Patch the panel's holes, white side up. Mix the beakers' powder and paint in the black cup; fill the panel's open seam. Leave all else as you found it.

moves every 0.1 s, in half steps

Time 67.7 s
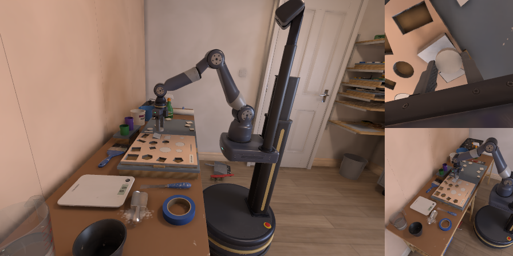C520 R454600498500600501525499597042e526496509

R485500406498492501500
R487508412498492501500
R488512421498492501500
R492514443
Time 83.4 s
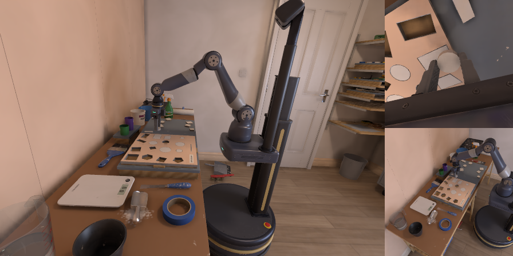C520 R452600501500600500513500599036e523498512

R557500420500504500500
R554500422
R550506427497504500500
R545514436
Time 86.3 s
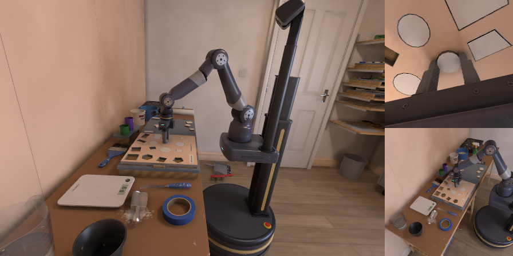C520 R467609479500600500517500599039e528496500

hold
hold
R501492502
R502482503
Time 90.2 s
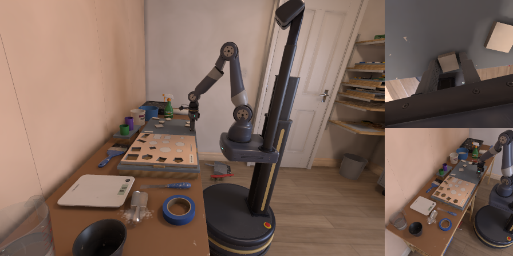C520 R503612543500600500483500599036e549483528

hold
hold
R501496502
R501480502500500500493
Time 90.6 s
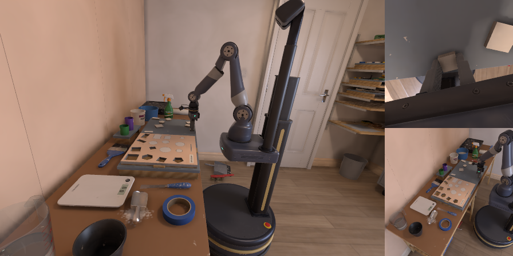C520 R503612543500600500483500599027e549483528

R499462496500500500504
R488448477500498500500
R474444455500494500500
R462462433500492500500
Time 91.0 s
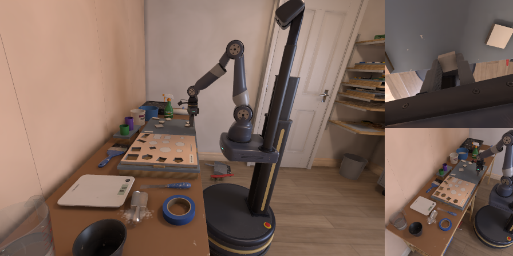C520 R500602538500600501481499598027e556481524

R454486419498492501500
R451498414497492500500
R450502413497490500500
R447502410498490501500
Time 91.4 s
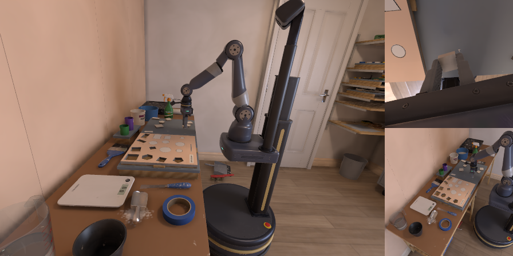C520 R489600519500600500475500597027e550482519

R447500410498492501500
R450500413500492500500
R448500414500492500500
R448500414498492501500
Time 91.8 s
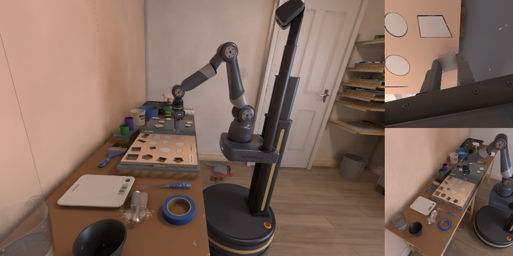C520 R478600499500600501468499595027e541486511

R450498413498492501500
R450498413498490501500
R450500413498490501500
R450500413498492501500
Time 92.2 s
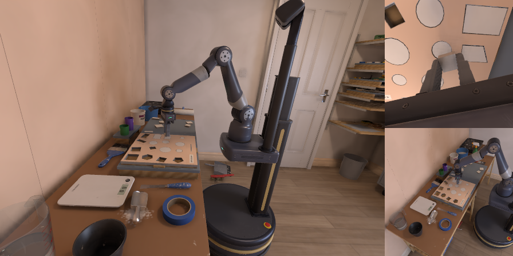C520 R466600480500600501462499592027e532493502

R451500414500492500500
R453506420500492500500
R458514431498492501500
R471514452
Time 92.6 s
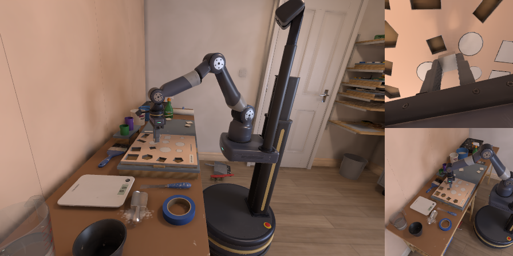C520 R456602462500600501456499590027e523502493

R484510469498498501500
R493504488
hold
hold
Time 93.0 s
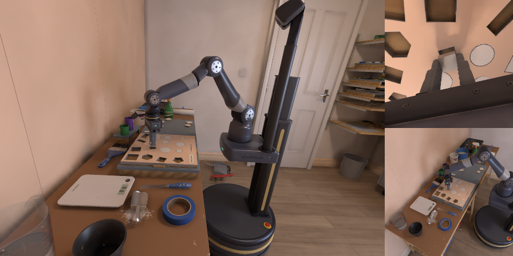C520 R453604458500600500456500590027e521505490

hold
R501498502
hold
hold
R502496503
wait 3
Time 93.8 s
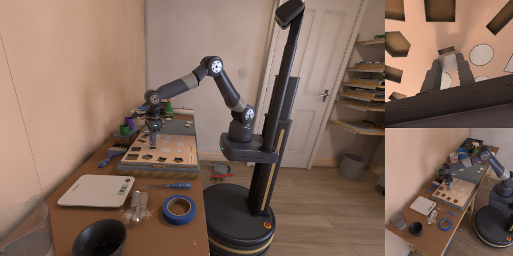C520 R453603458499600500456500590027e521505490

R503510500
R502520499
R502518499
R503510500
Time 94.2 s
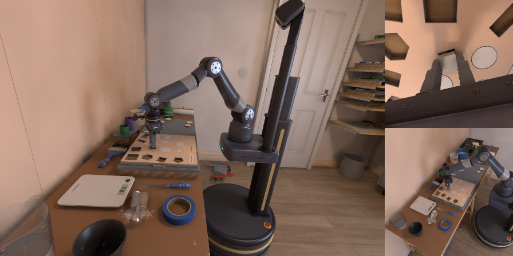C520 R453607458500600500456500590027e520506490

R501508502
R501508502
R501506502
R502506503
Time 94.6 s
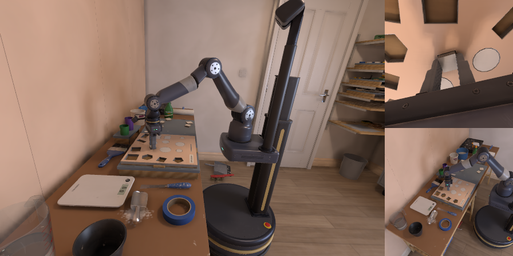C520 R453609458499600500456500590027e520507489

hold
hold
hold
R501500502500500500510
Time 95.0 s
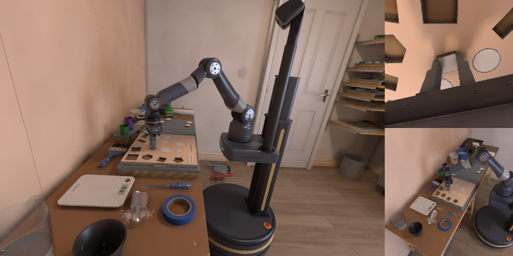C520 R453609458499600500456500590027e519507489

R501500502500500500506
hold
hold
R503498500
R503488500
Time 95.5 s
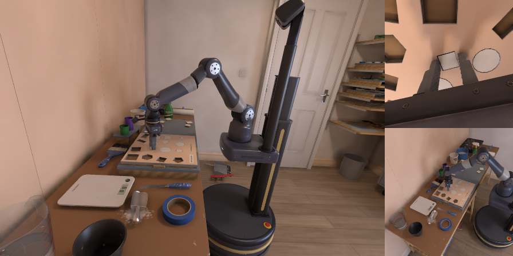C520 R453609458500600500456500590033e519507489

R502476503500502500500
R505466514500506500500
R510466527500512500512
R524474555500516500500
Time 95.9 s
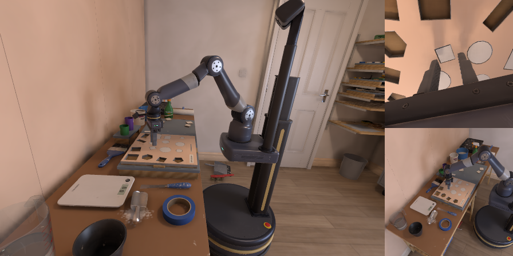C520 R454603460500600500460500592036e522503492

R533484580500520500500
R538492594500520500500
R541498599500520500500
R541498602500520500500
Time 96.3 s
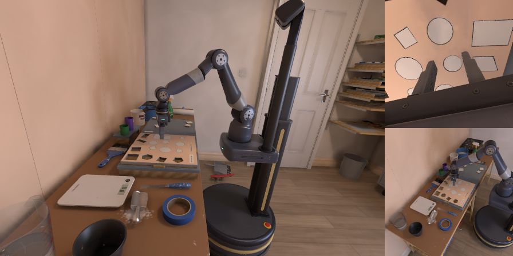C520 R462602480500600500474500597045e529495502

R541498602500520500500
R541498602500520500500
R541498602500520500500
R541500602502520499500
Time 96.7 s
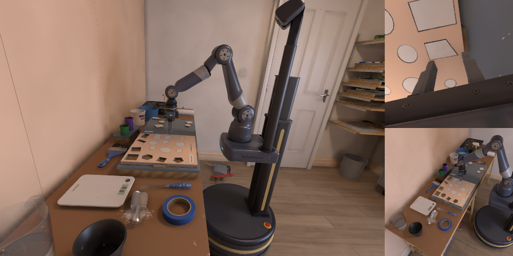C520 R471601502499600499490501599045e536489512

R541500602502520499500
R540498600500520500500
R540498600500520500500
R541500602502520499500
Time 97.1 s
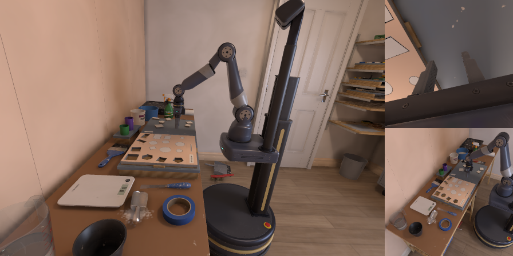C520 R480601524500600499505501600045e543485521

R541500602502520499500
R541500602502520499500
R541500602502522499500
R540504600502522499500
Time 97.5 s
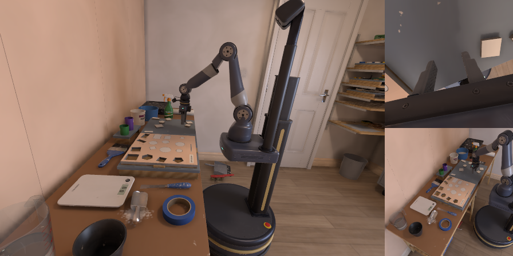C520 R489601546500600499521501598045e547484528

R538510594503520500500
R528514571503516500500
R518514547500510500500
R508510521500504500500
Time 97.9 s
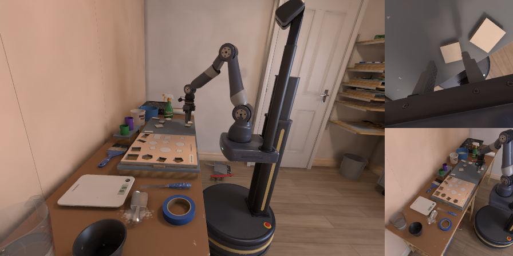C520 R495604562500600499533501595045e548485535

R502504506502502499500
R500500500
hold
hold
hold
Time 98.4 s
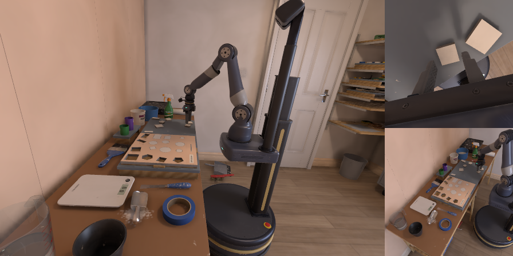C520 R496605563500600500534500594045e548485535

hold
R500500497
hold
hold
hold
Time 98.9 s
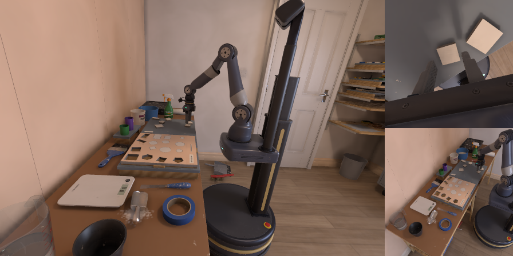C520 R496605563500600500533500594045e548485535

R500518500
R498536501
R501534502
R501524502
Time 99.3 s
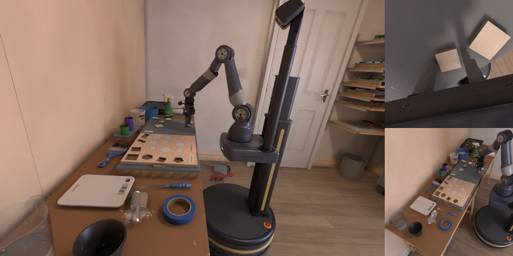C520 R495611563501600500533500594045e544487537

R500512500
hold
hold
R500500500500500500484
hold
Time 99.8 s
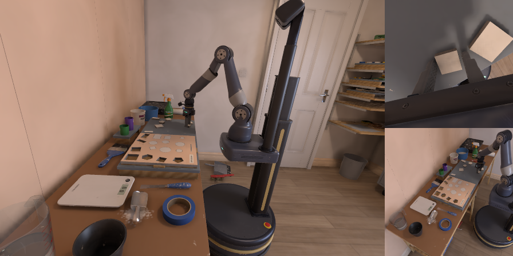C520 R495612563500600500534500594044e543488538

hold
hold
R503496500
R503480500501500502493
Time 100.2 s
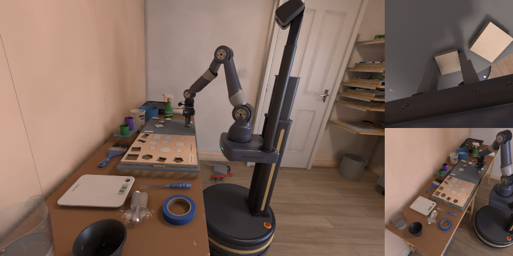C520 R495612563500600500533500594035e543487538

R501462494500500500504
R495448474500498500500
R490444450
R487462422500498500500
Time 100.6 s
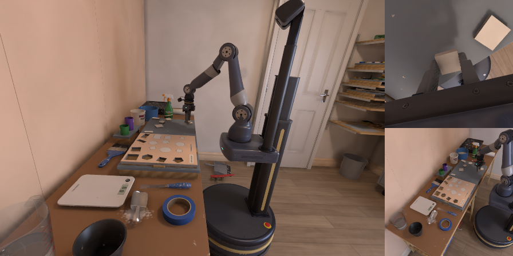C520 R494602557500600501533499594035e550484532

R483486408497498500500
R480498400497498500500
R482500399498498501500
R482500399498498501500
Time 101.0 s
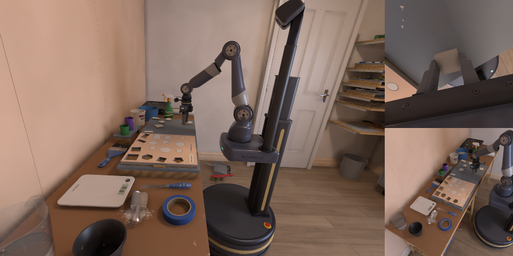C520 R490600536500600501531499595035e550482524

R481500397498498501500
R481500397500498500500
R481500397499496498500
R479500398
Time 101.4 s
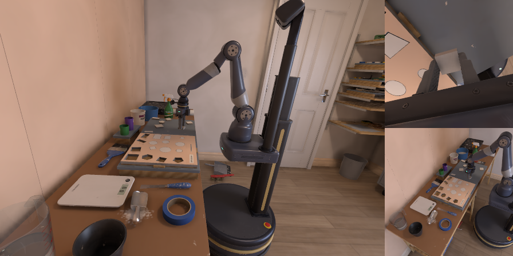C520 R486600513500600501529499596035e547483516

R479500398498498501500
R482500399498498501500
R482500399
R479500398497498500500
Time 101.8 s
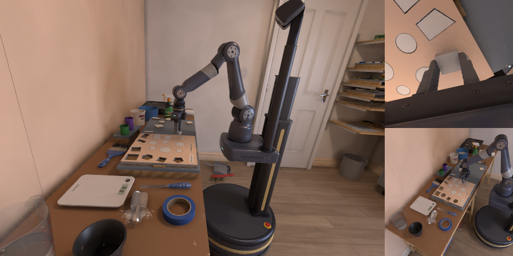C520 R481600490500600501528499596035e543486508

R479500398
R480498400498498501500
R482498399
R483498400500498500500
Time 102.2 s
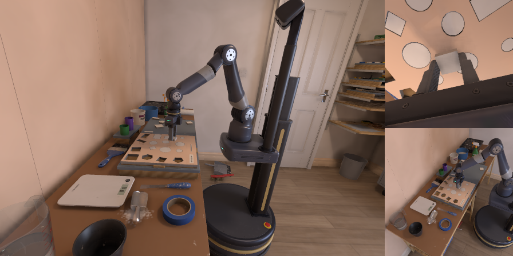C520 R476600467500600501527500596035e538491498

R481500402500496500500
R480500400
R481500402497498500500
R483506408497498500500
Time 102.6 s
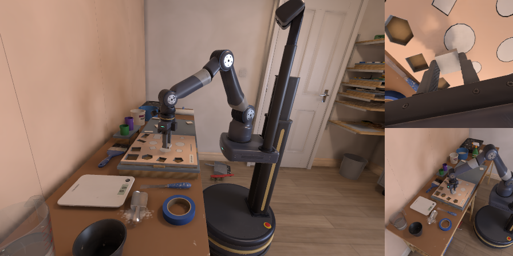C520 R472600445500600501525499597035e532498486

R484512419498498501500
R488514441498498501500
R495512466
R498506487
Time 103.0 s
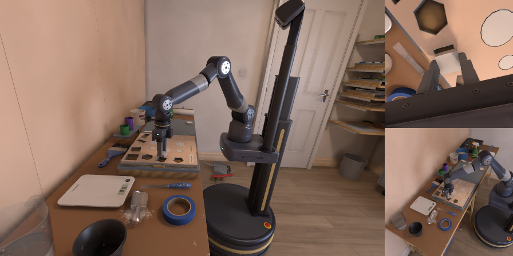C520 R469604431500600500524500597035e528505478

hold
R501498502
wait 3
R502498503
hold
R501496504
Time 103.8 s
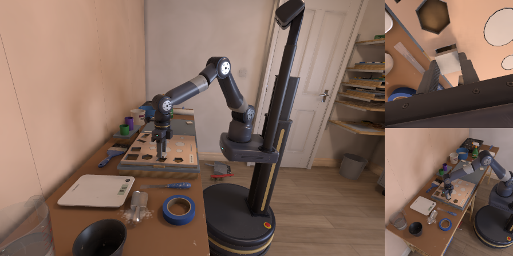C520 R469604431500600500524500597035e528505478

hold
hold
hold
R502508499
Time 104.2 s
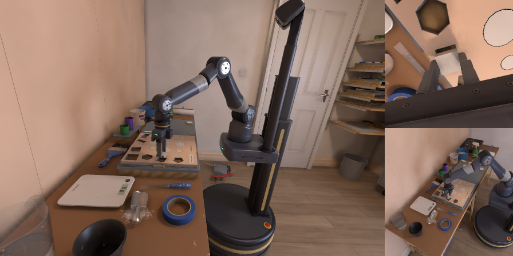C520 R469604431500600500524500597035e528505478

R503518498
R502518499
R501512502
R501508502
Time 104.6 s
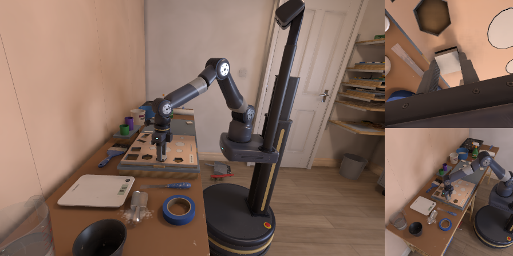C520 R469608431500600500524500597035e527507477

R501506502
R501506502
R501506502
hold
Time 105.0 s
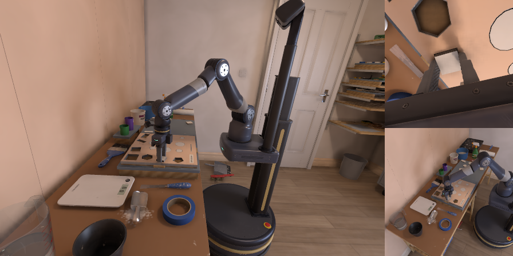C520 R469609431500600500524500597035e527508476

R501500502
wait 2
R501498502500500500510
R501498502500500500506
hold
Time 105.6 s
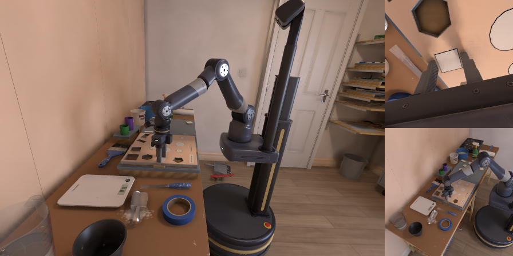C520 R469609430500600500524500597041e527508476

hold
R501492502
R501482502
R503470508500498500500
R506464521500492500500
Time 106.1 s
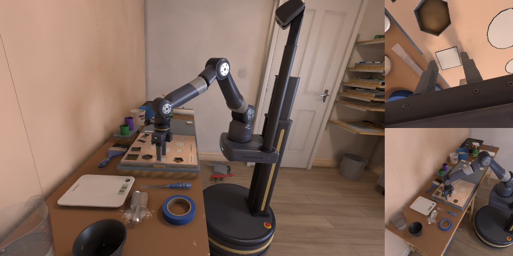C520 R469606431500600500523500597041e528506477

R510470547500488500512
R516480575500488500500
R519490596500488500500
R519496606500488500500
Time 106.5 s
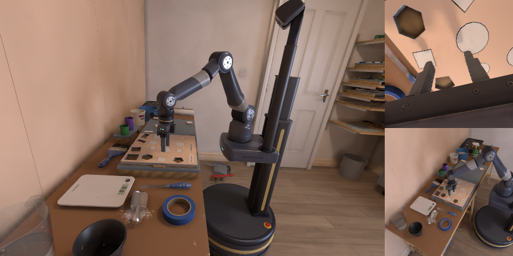C520 R472601446500600500514500599053e532498486

R520498607500488500500
R523498610500488500500
R521498609501488502500
R521498609503488500500
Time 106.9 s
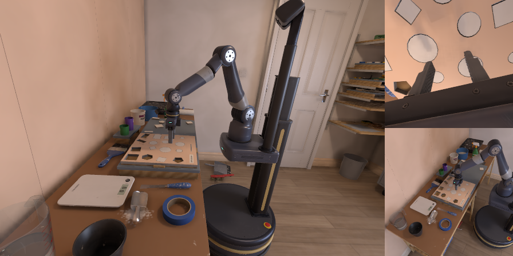C520 R477601469500600499505501600053e538490499

R521498609502488499500
R523500610500488500500
R521500609500488500500
R521498609502488499500
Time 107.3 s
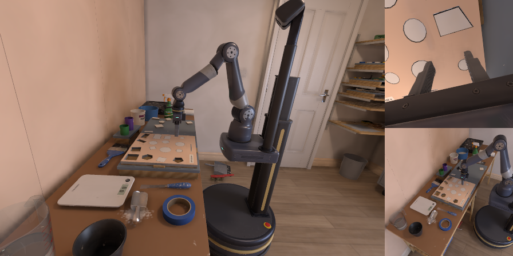C520 R481601493500600499495501600053e543486509

R521498609503488500500
R520500610501488502500
R520500607500490500500
R521498609502490499500
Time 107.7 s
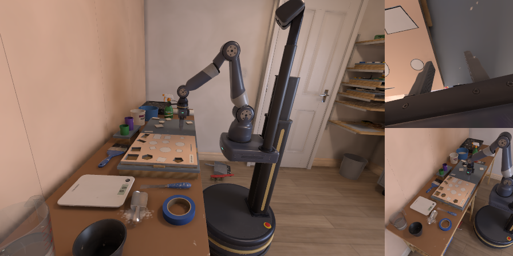C520 R486601517500600499486501599053e547483518

R521498609503488500500
R519498608503488500500
R519500608502488499500
R521500612502488499500
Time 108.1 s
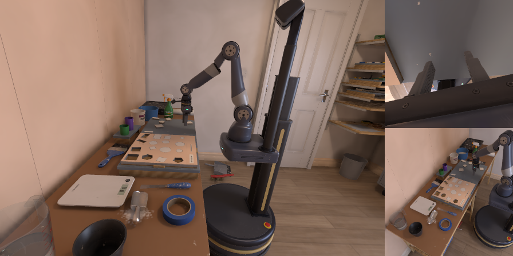C520 R491601541500600499477500597053e549483526

R520500610503488500500
R520498610503488500500
R519502608500488500500
R517508607500486500500
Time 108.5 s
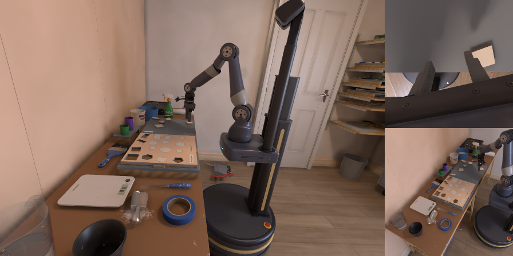C520 R495601565500600499468501595053e549484535

R515512591502488499500
R512514566502490499500
R506512538503494500500
R501506514
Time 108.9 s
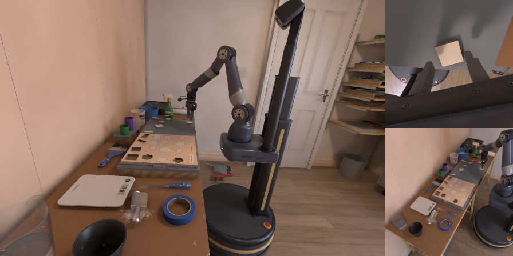C520 R498604580500600500461500592053e547487543

hold
R500500500500500500500
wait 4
R500500497
R499500496
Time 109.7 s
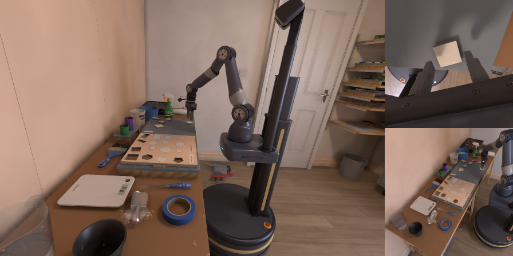C520 R498605580500600500461500592053e547487543

hold
hold
hold
R501518502
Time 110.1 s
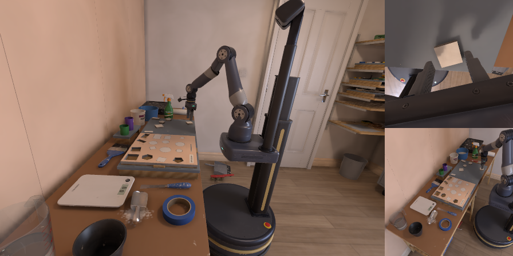C520 R498605580500600500461500592053e547487543

R503536500500498500500
R502536499
R500524500
R500512500
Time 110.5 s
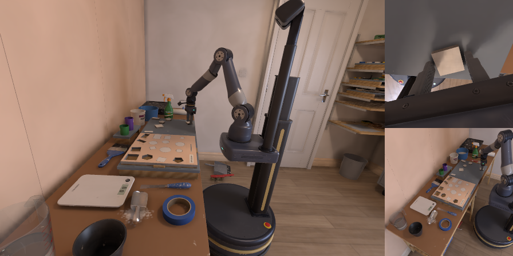C520 R498612580500600500460500592053e543490546

hold
R502500499
R500500500500500500484
hold
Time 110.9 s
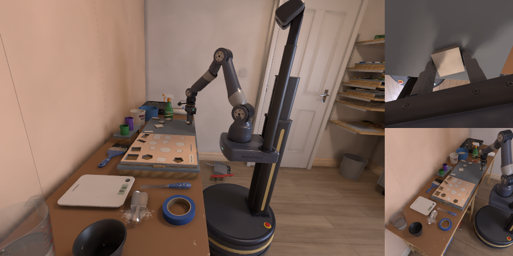C520 R498612580500600500460500592044e543490546

hold
hold
R502490499
R502472499500500500493
